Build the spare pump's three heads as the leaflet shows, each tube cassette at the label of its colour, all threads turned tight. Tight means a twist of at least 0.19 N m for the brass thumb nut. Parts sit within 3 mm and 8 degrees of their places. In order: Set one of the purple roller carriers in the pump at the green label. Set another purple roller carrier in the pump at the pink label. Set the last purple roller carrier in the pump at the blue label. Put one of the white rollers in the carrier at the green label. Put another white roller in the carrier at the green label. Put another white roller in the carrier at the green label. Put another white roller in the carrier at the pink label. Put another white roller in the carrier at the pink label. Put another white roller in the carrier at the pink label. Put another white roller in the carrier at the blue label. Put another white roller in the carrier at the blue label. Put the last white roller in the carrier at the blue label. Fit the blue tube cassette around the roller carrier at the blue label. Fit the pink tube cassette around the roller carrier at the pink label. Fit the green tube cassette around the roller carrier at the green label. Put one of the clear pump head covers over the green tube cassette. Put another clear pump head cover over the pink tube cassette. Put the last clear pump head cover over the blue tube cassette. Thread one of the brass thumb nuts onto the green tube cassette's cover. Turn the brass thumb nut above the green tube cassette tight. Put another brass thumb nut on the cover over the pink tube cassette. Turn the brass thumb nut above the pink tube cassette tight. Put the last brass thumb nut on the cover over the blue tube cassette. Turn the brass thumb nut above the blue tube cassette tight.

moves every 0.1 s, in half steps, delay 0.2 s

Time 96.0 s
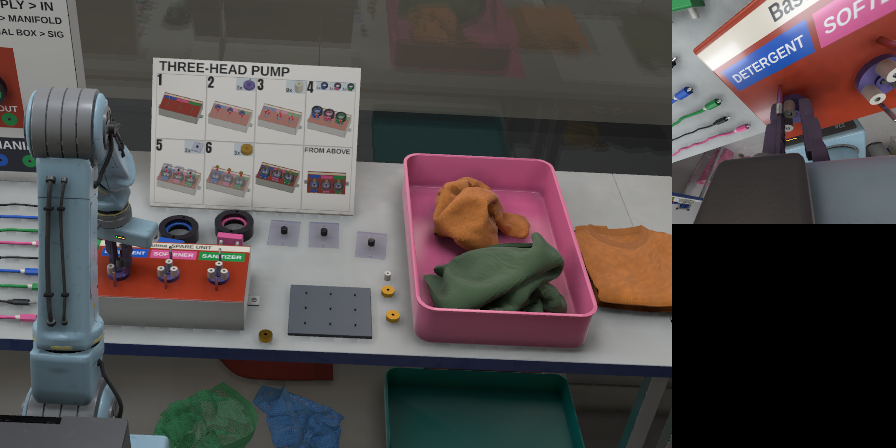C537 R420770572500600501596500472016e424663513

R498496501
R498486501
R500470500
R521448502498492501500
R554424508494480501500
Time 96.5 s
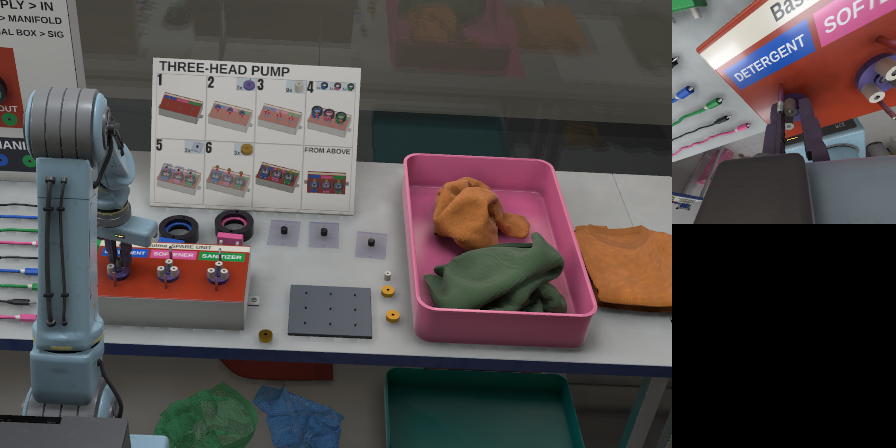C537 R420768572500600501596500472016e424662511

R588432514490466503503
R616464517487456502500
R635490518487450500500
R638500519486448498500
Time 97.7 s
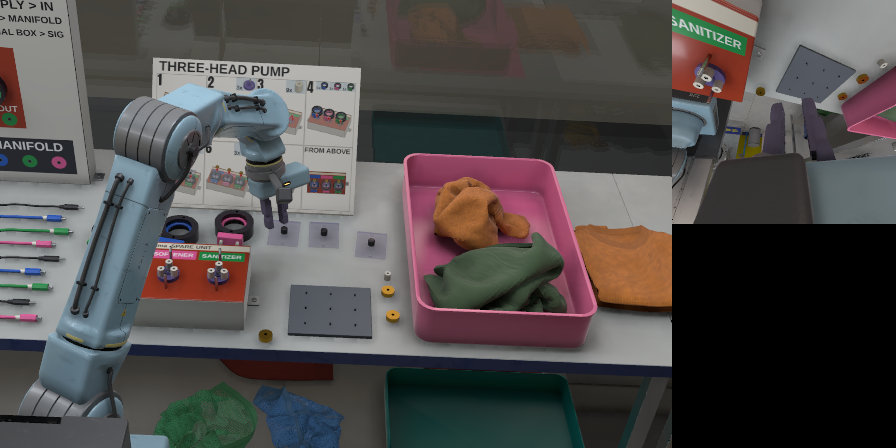C537 R496755582517597481576500565019e456677526

R638604524494448488500
R636602525495448487500e580586529
R612580521496456488500
R577548515498470492500
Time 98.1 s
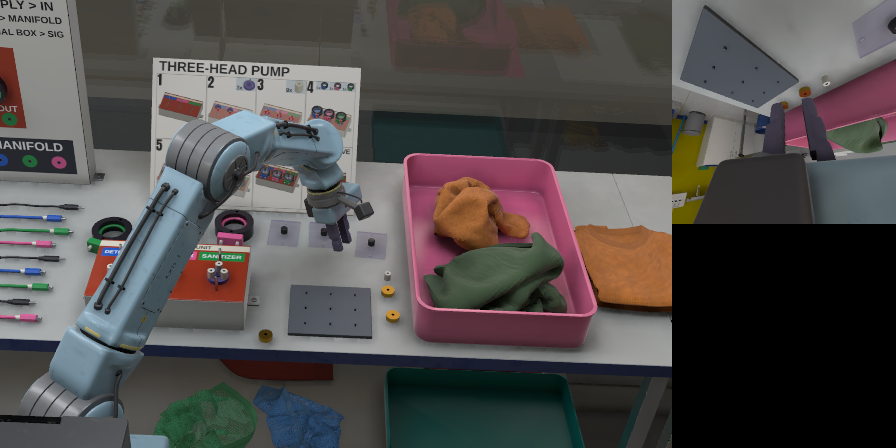C537 R527774587532593483546500589019e473694534

R538518512502484495500
hold
R501502502
hold
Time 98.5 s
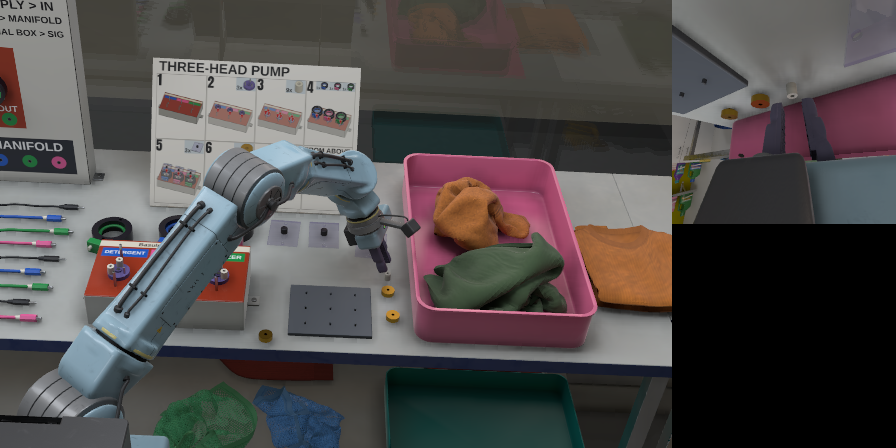C537 R542783590539591489528500596019e479701536

hold
R500504500
R503510501
R506518499
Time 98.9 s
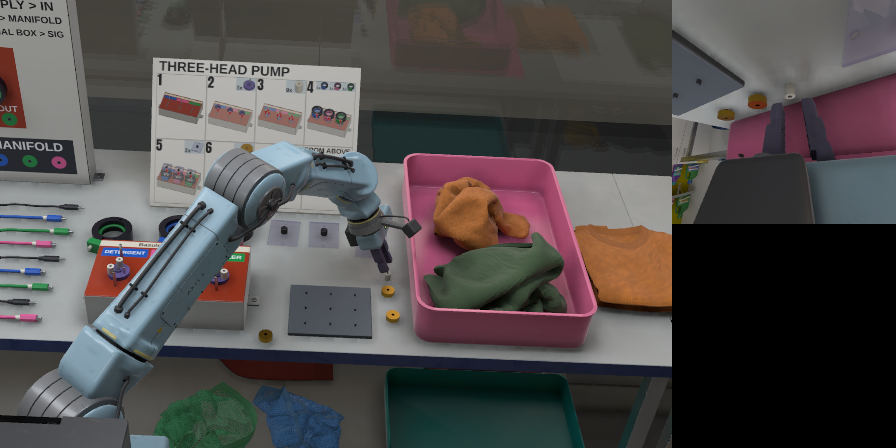C537 R542783590539591489528499596019e479701536

R508522498
R508520498
R506514499
R504506498
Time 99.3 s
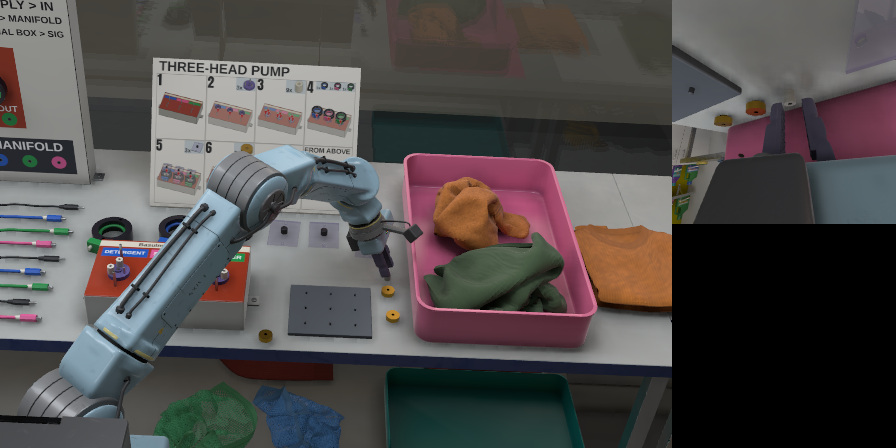C537 R543787590539591489528499596019e480704537

hold
hold
hold
R500500500500498500481
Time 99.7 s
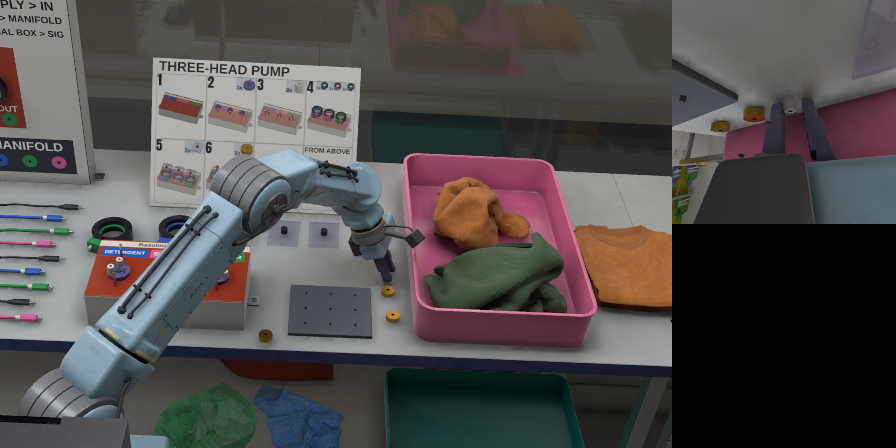C537 R544788589539591489528499596019e481704537

hold
hold
hold
hold
hold
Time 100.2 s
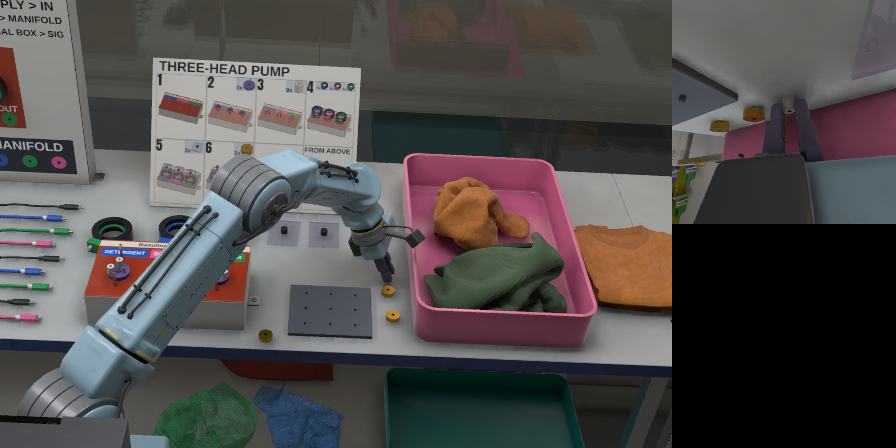C537 R544788589540591489527499596011e481704536

R493490499
R483476497500502500500
R453444492500504500500
R415406483500506500500
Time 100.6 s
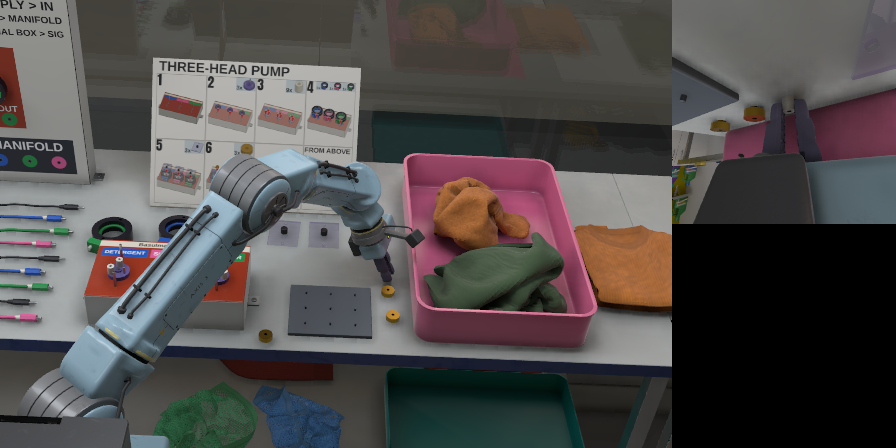C537 R543787589539591489527499596011e479702536

R383378477500508500500
R375378474498508501500
R372404473498508501500
R367440473498510501500
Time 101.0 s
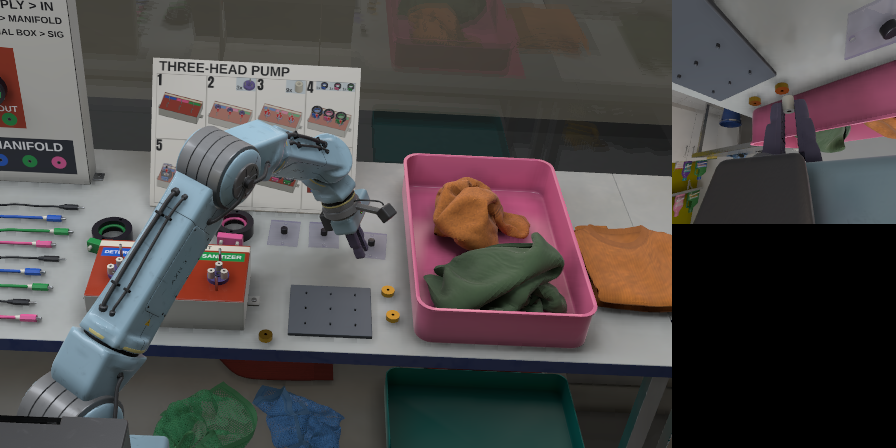C537 R523766585539591488531499595011e462681527

R368472475498510501500
R368492475498508501500
R369500473500508500500
R367502473500510500500
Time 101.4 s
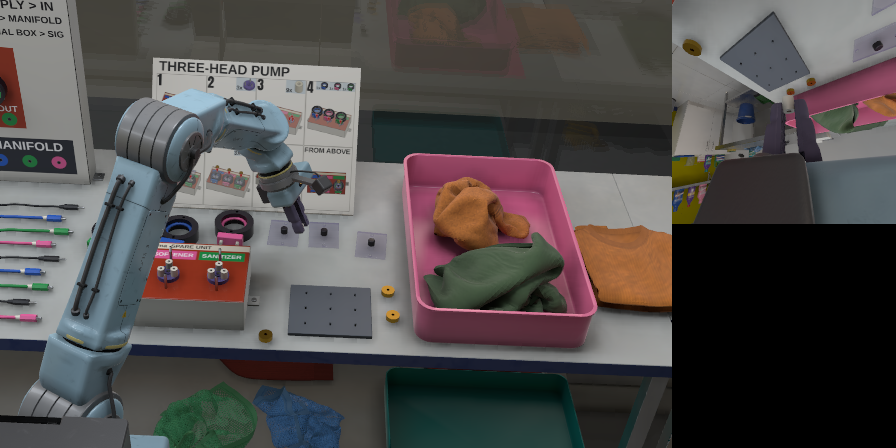C537 R494754580538591485537499593011e446669519

R367500473498510501500
R370500474499508503500
R368502475501508502500
R368502475500508500500e464488487
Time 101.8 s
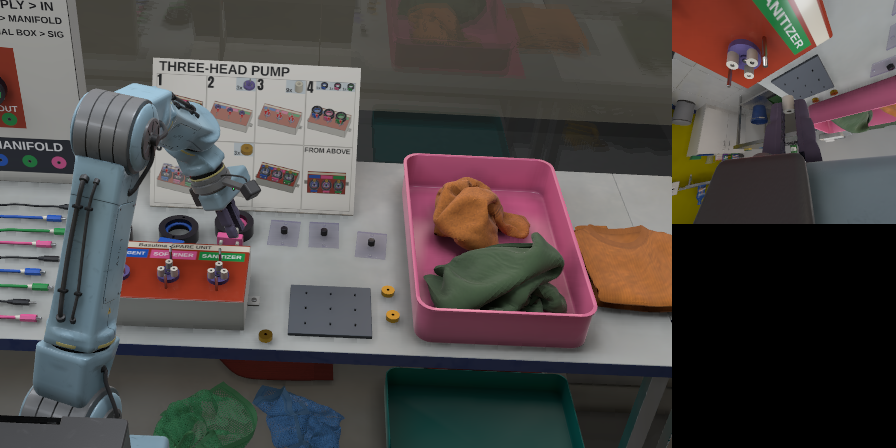C537 R465754574537591483543499590011e434664514

R370514474498508501500
R375536474498508501500
R393544480498508501500
R431530488
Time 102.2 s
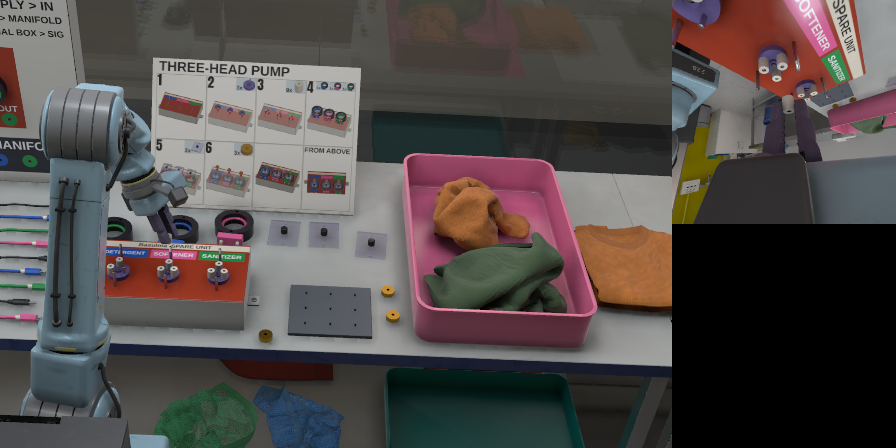C537 R437756568536592481549499587011e426663513

R467516492501502502500
R489506497
hold
hold
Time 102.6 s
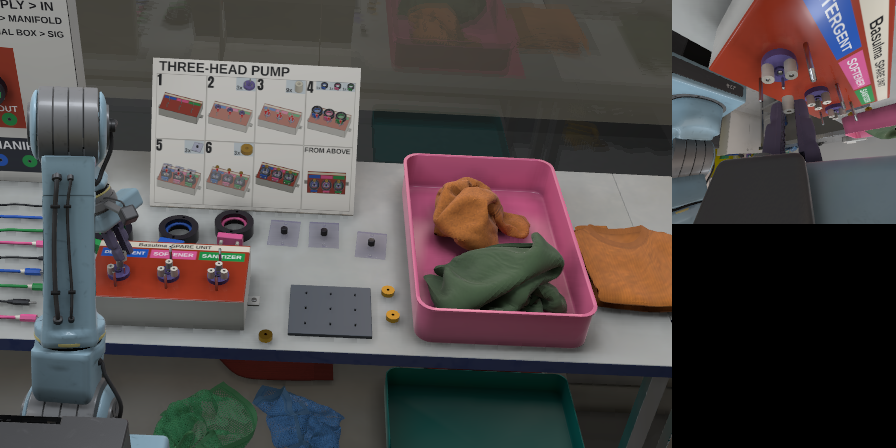C537 R423762566535592480551499586011e423664516

hold
R503502496
R504504494
R503508496
R502512499
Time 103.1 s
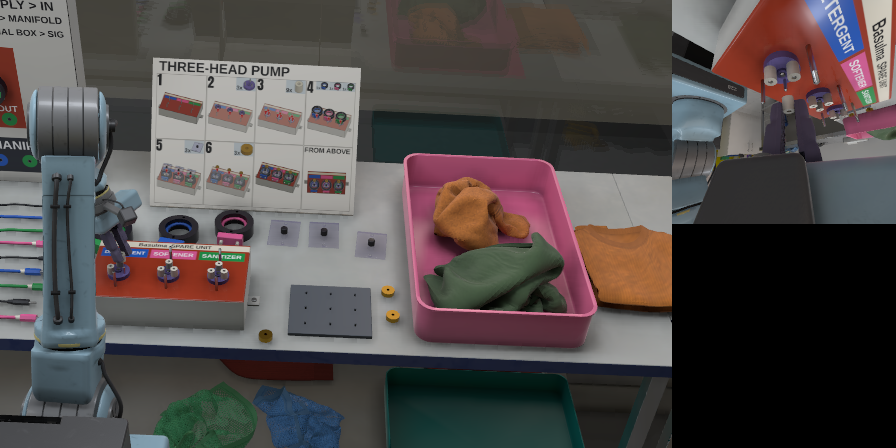C537 R424763565535592480551499586011e423664515

R500520500
R500526500
R500524500
R498516501
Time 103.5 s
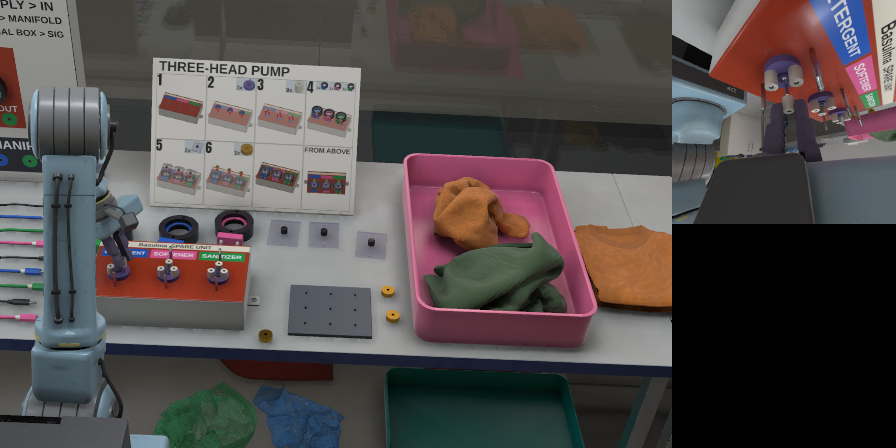C537 R424766565535592480551499586011e423665518

R497508499
hold
hold
R500500500500500500510
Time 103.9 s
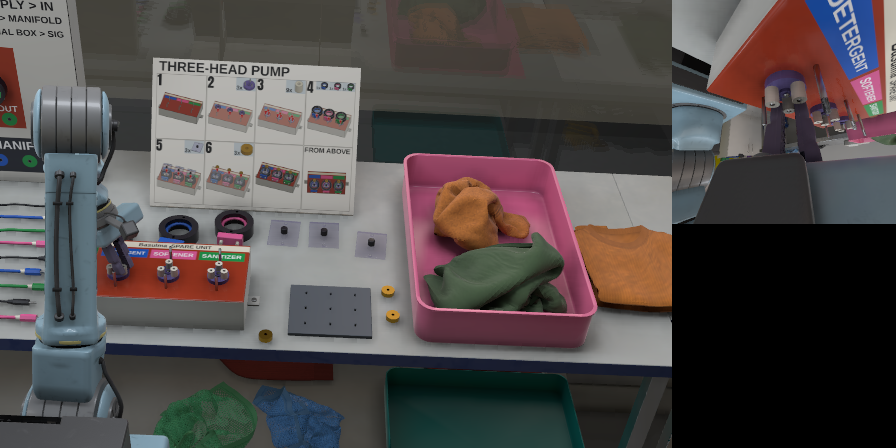C537 R424769565535592480551499586011e423666519

R500500500500500500505
hold
hold
hold
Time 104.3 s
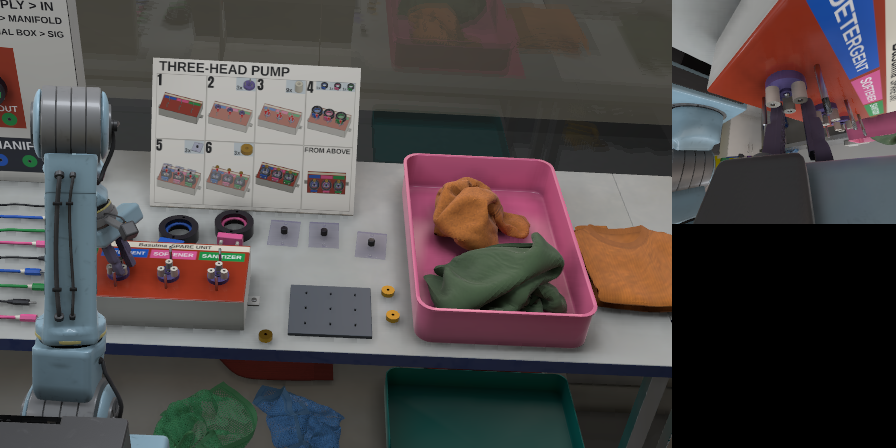C537 R424769565535592480551499586019e423666519

hold
R499496498
R499484498
R500468500500502500500
R504452516501514502500
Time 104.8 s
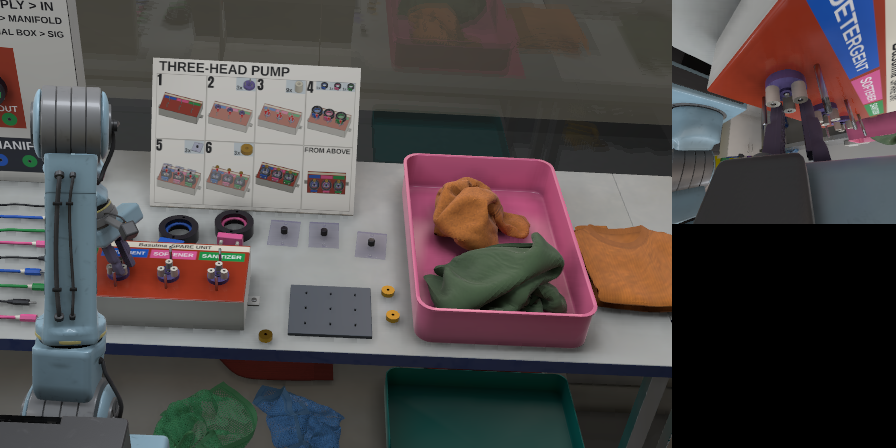C537 R424768565535592480551499586016e423665518

R507446537503530505540
R513464570506558508540
R518494601513584512540
R524532622516596510535
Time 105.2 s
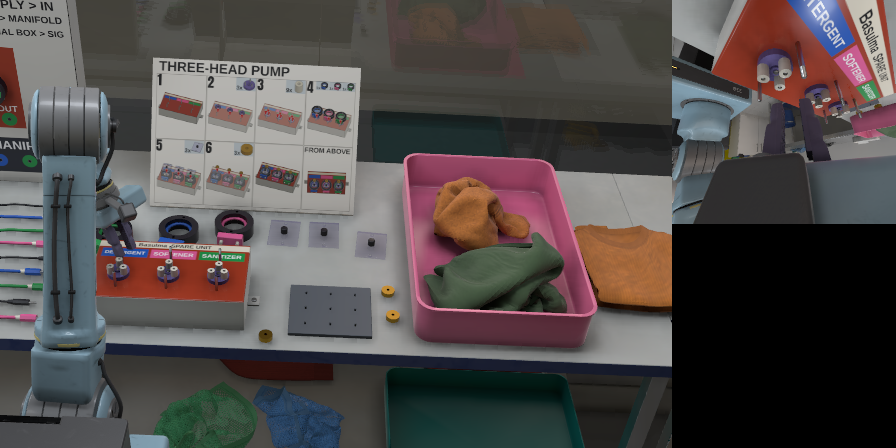C537 R425758571528593477565499576019e425666519

R526562626517602507500
R522586619518594504500
R521596602517580503500
R513576565512552501500
